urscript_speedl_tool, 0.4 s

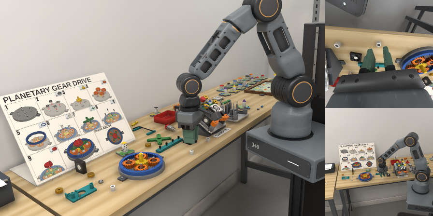R 70 419 991, 0 100 0, -43 0 -90, 23. Base. Camera 482, -2 29 96, 100 7 0

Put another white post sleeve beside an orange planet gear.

speedl(in_tool([0.002, -0.001, 0.011, 0.00, 0.00, 0.00]), a=5)
rq_move(193)
set_base([0.000, 0.000, 0.000])
